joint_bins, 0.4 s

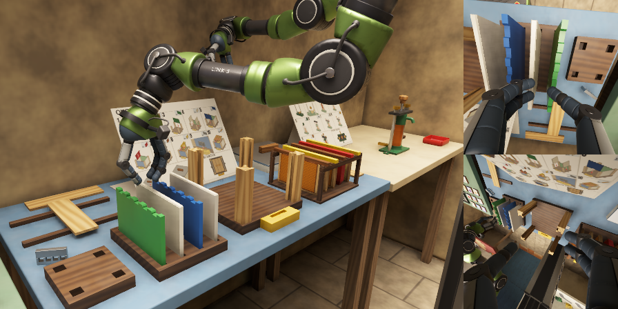R joints 17 50 40 69 -112 100, 657 -237 369, -27 50 -82, -14 -86 -48, 75, tips 0 -46 146, 12 46 147, -12 46 147. L joints -2 14 80 -34 -80 -108, 582 258 181, 1 -7 -100, 37 93 -6, 19, tips 0 19 145, 12 -17 147, -12 -17 147. Torso joints 815. Base. Camera 114 828 455, 40 -87 -29, -90 -43 3

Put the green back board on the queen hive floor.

128 128 129 128 128 128 152 128 128 128 128 128 128 128 128 128 134 129 123 129 133 124 39 128 128 128 128 128 128 128 128 128 128 128 128 128
